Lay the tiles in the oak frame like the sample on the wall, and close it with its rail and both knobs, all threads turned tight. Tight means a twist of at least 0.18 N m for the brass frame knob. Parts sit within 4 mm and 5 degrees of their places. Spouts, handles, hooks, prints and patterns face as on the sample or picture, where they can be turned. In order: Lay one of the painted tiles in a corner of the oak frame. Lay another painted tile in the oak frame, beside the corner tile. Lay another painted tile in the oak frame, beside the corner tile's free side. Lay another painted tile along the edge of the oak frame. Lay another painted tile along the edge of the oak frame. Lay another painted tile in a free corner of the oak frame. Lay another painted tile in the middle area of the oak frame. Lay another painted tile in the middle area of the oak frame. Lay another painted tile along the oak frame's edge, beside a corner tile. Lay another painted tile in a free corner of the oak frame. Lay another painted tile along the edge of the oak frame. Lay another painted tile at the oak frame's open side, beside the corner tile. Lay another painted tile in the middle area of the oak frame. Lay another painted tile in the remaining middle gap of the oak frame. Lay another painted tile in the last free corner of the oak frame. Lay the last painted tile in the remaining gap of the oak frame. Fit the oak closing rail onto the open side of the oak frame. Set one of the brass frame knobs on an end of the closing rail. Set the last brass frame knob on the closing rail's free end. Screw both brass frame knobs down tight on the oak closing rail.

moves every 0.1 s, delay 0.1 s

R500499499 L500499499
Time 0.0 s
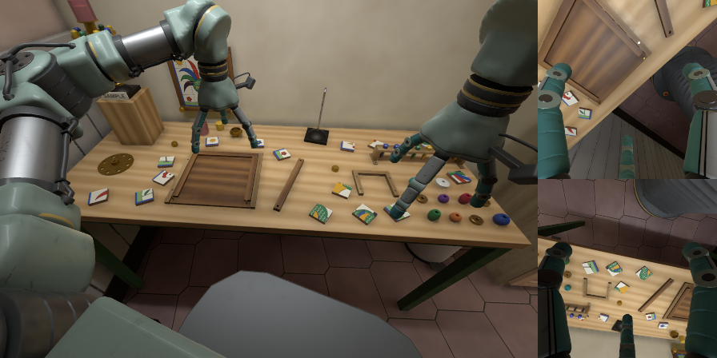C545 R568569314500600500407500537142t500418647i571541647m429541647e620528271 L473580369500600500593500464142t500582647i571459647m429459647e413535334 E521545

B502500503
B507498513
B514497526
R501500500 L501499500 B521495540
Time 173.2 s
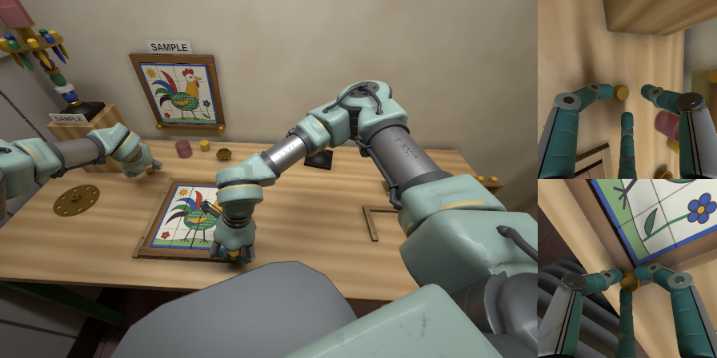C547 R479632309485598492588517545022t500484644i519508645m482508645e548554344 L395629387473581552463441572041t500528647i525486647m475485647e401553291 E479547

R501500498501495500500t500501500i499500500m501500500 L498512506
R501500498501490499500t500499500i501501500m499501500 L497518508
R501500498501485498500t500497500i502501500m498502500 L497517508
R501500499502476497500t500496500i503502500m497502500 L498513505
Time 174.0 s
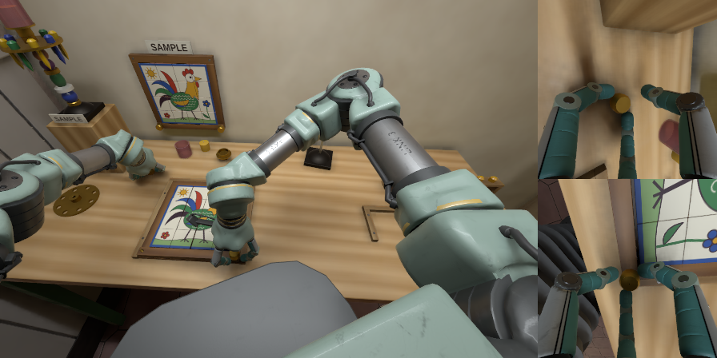C547 R480632309495600493551509586032t500478645i523511646m478510645e539546344 L393637391474581553463441572040t500528647i524487646m476486646e406562294 E479547

R500498500509438497500t500496502i501503501m499503501
R501499500507437499500t500497501m499502501 Li501498500m499499500
R501499500504437500500
R501499500501437500500 Li501497501
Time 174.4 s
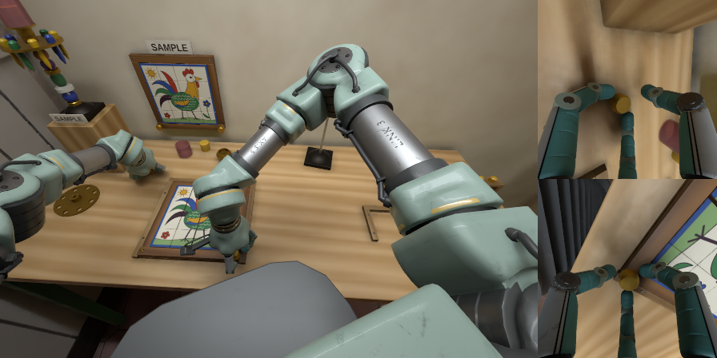C547 R480632309500600500480500598037t500474646i524513647m477513646e531537341 L393637391474581553463441572040t500528647i524487646m475487646e406562294 E479547

R500499499500437500500t500499500 Lm499498501
R500498499500437500500
R500499499500437500500
R501499499500437500500 Li502497501
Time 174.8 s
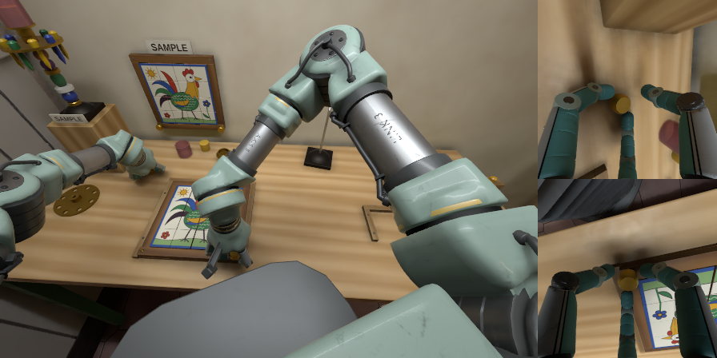C547 R480632309500600500419500559038t500473646i524513647m477513646e527531339 L393637391474581553463441572040t500528647i524487646m475486646e406562294 E479547

R501499499500440500500
R500499499500458500500 Li502496501m499498501
R500499499500478500500
R500499499
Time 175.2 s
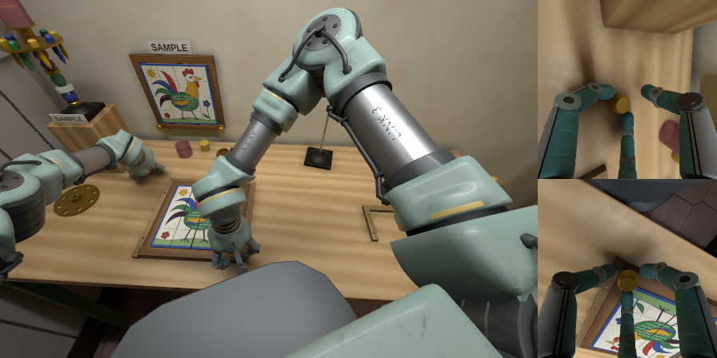C547 R480632309500600500400500508038t500473646i524513647m477513646e525527337 L393637391474581553463441572040t500528647i524486646m475486646e406562294 E479547

Li503496501m499498501
R501499500500500500500
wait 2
Lt500496500i498500501m503501500
Lt500488500i490505501m510506500
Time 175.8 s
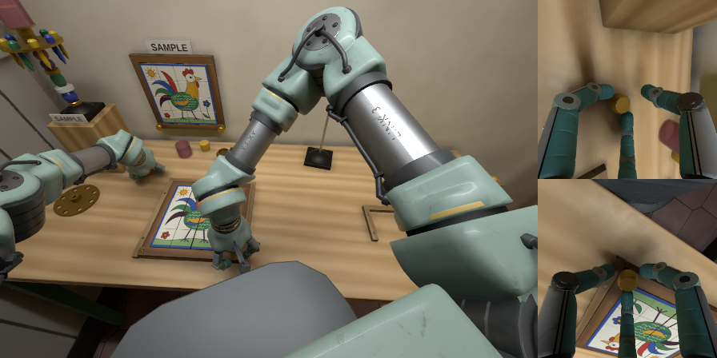C547 R480632309500600500400500506038t500473646i524513647m477513646e525527337 L393637391474581553463441572040t500528647i525486646m476486647e406562294 E479547

L501501498i490505500
Lt500497499i496502499m504502499
Lt500498497i494502496m506503496
L501499498t500496496i490503494m510504494
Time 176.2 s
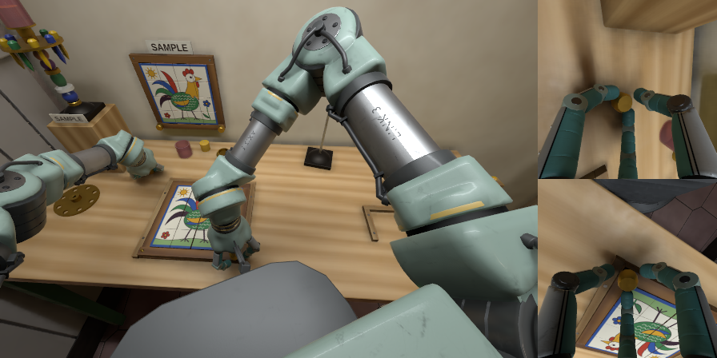C547 R480632309500600500400500506038t500473646i524513647m477513646e525527337 L393637391474581553463441572026t500519646i520491646m481491647e407562294 E479547

hold
Lt500497499
hold
hold
Li491502497
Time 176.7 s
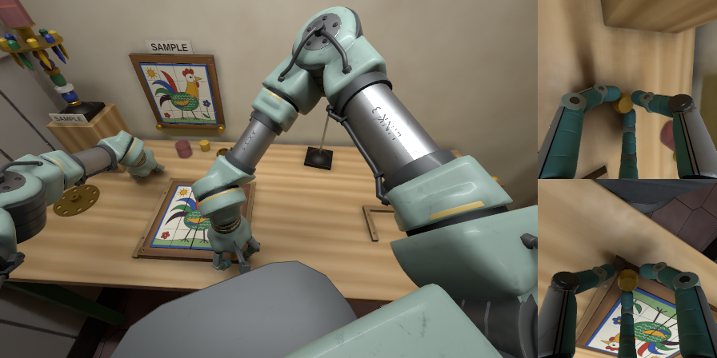C547 R480632309500600500400500506038t500473646i524513647m477513646e525527337 L394638391474581553463441572021t500515643i519492645m481493645e406562294 E479547

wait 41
L501497498
hold
L501498498
hold
